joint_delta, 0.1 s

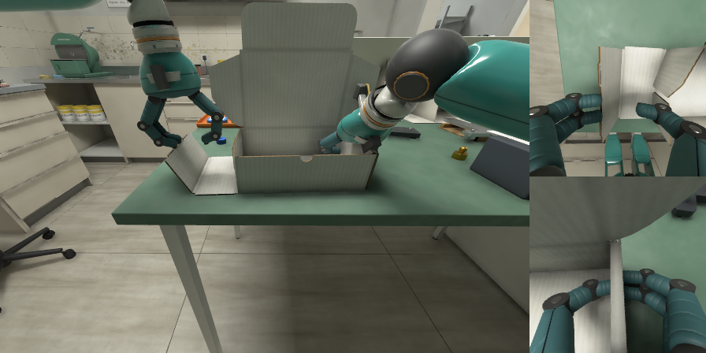R joints 49 39 -38 100 25 -75 139, 600 -171 18, 66 4 -75, 5 -100 0, 4, tips 0 -10 128, 12 12 129, -12 12 129. L joints 76 43 -53 81 79 -94 142, 535 140 64, 0 -9 -100, 4 -100 9, 41, tips 0 31 130, 12 -27 128, -12 -27 128. Torso joints 476. Base. Head 0 32. Camera 196 1 202, 85 0 -52, 0 -100 0

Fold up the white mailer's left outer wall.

R490497493492485517504496t500509495i500491496m500491496 L503498501496500502498499i500500502m500501501 T498 B500500500
